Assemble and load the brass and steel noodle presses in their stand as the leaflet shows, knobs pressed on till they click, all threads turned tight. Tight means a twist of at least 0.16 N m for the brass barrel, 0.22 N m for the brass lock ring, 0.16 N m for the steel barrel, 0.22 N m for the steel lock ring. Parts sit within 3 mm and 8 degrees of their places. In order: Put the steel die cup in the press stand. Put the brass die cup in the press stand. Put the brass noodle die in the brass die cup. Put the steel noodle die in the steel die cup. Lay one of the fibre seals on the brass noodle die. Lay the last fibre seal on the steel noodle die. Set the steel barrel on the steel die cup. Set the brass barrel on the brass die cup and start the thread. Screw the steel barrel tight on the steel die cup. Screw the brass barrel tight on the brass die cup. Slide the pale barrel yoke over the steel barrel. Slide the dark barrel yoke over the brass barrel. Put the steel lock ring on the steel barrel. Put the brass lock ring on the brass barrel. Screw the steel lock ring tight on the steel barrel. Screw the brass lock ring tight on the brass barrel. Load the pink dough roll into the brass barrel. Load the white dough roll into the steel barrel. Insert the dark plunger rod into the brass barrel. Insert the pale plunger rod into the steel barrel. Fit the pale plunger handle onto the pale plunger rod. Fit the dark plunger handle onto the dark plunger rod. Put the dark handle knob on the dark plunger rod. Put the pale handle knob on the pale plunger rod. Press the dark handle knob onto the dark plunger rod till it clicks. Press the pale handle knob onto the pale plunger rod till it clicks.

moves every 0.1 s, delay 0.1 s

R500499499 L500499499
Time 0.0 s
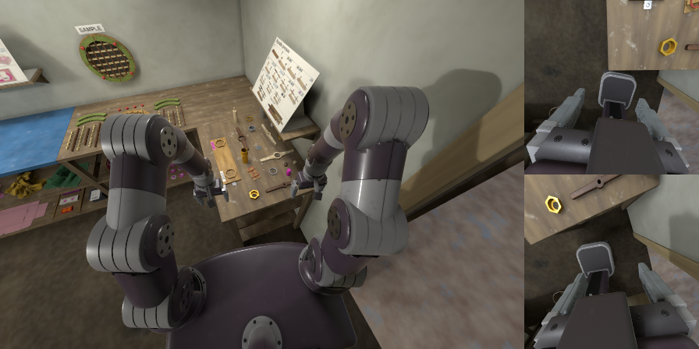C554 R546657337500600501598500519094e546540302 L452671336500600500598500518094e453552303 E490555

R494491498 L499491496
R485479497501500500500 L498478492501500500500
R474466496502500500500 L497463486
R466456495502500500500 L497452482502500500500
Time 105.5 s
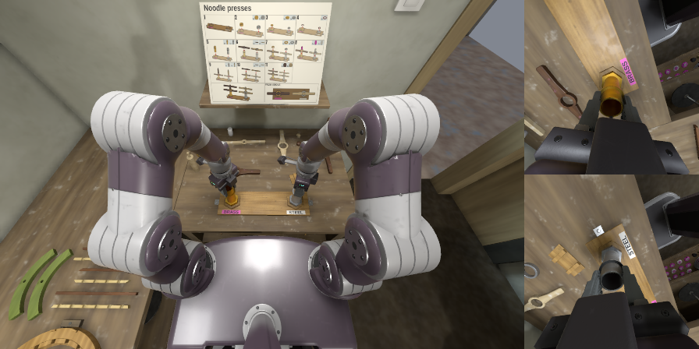C556 R540656332500600500470500405038e546542295 L470657333500600500440500420038e463542295 E500557

hold
hold
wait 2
R500499500500510500500
R500499500500518500500
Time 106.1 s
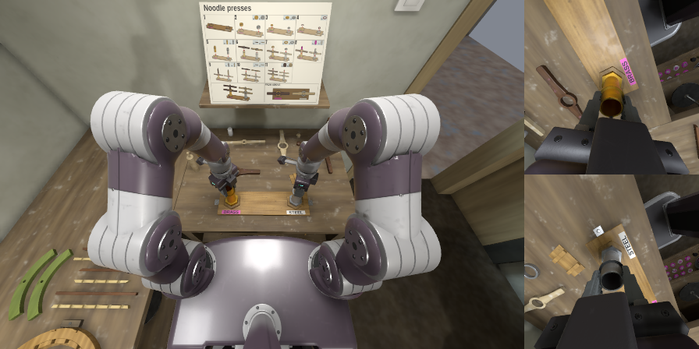C556 R539656332500600500469500405038e546542294 L470657332500600500440500420038e463542295 E500557

R500500500500514500500
hold
hold
R501500499500502500514 L501499500500501500514
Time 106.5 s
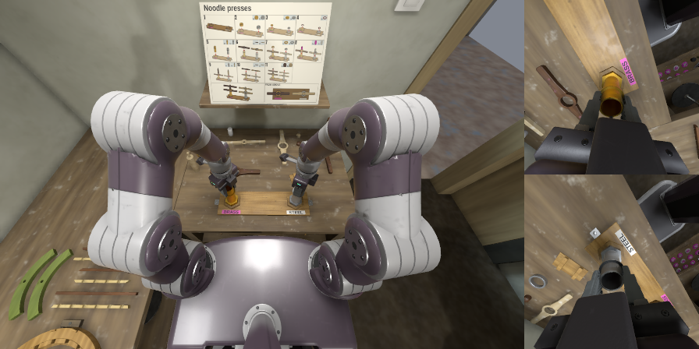C556 R539656332500600500455500411038e546542295 L470657333500600500440500420038e463542295 E500557

hold
hold
R500499499
R500497499 L499498499
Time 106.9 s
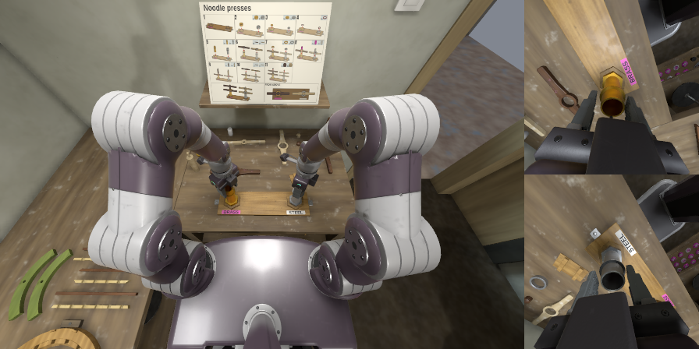C556 R540656332500600500453500411052e546542294 L470657333500600500440500420052e463542295 E500557

R500487499 L499488499
R499478501500499500500 L500477500500499500500
R498476509500494498500 L500469504500496500500
R496480521499487496500 L500468513500492500500
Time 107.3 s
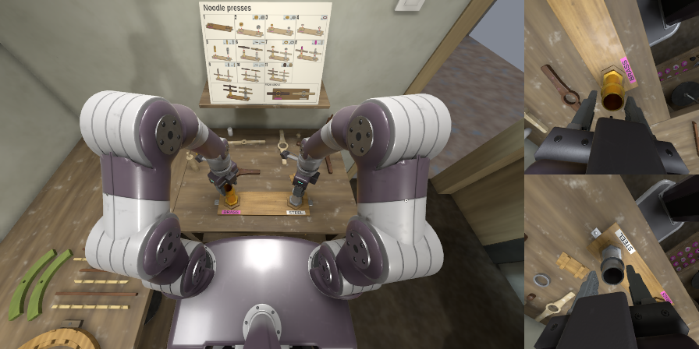C556 R540651332500600500454500411052e546540291 L470652333500600500440500420052e463539291 E500557

R493490539497477493500 L500480532500487500500
R491499555497469491525 L499496549499483500525
R490506562498464489500 L499513558499480500500
R490510562500461488500 L499525558500478500500
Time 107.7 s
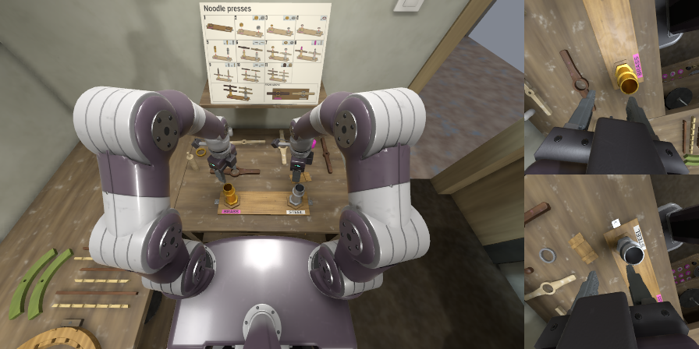C556 R537646348510600498483500401061e542543301 L469643346500600500455500411073e462540295 E500557

R490511559503460488500 L499536552501477500500
R490512558505460489500 L499544543502478500500
R491515559507460489500 L499549529502481500500
R492519560508460490500 L500548517501485500500
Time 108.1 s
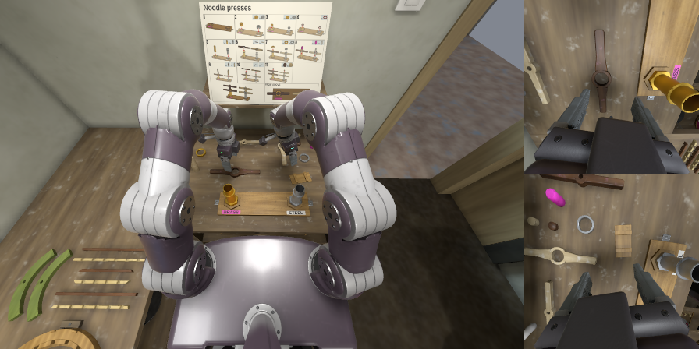C557 R532651373525596510540499408077e535555314 L469657367500600499486499401077e463555315 E500557

R492524560509460491500 L500538507501491500500
R493529559510461493500 L501526501502496500500
R497533550510466495500 L501513499
R500533539509473497500
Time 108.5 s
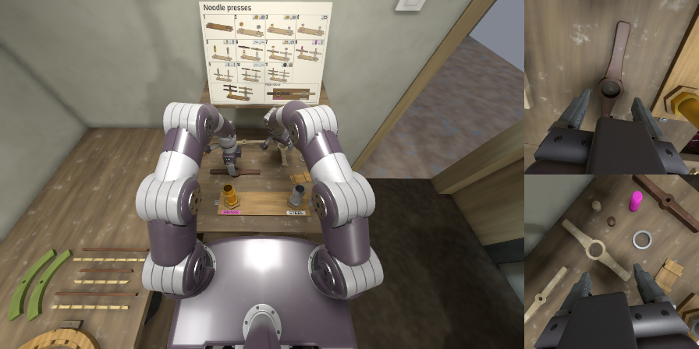C557 R528661399524590535583499445077e531570325 L468674372500600499501499400077e464566324 E500557

R502527525507483498500
R503519514504492500500
R502510506
hold
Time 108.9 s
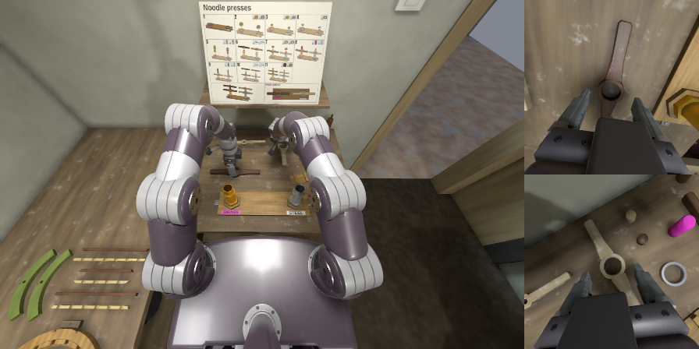C557 R529672411517586548595499468077e533581331 L468675372500600500501500400077e464567324 E500557

hold
hold
hold
hold
